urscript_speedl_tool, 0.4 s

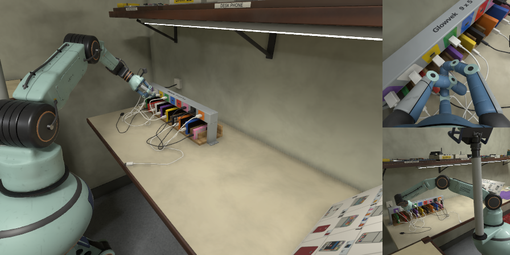R -210 403 1162, 78 63 -3, -41 47 -78, 11, tips 0 29 103, 5 -2 141, -6 -2 142. Base. Camera 536, 0 46 89, 100 -1 0

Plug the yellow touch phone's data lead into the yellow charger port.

speedl(in_tool([-0.006, -0.003, 0.011, 0.00, 0.00, 0.00]), a=5)
rq_move(233)
set_thumb([0.000, 0.000, 0.000])
set_index([0.000, 0.000, 0.000])
set_middle([0.000, 0.000, 0.000])
set_base([0.000, 0.000, 0.000])
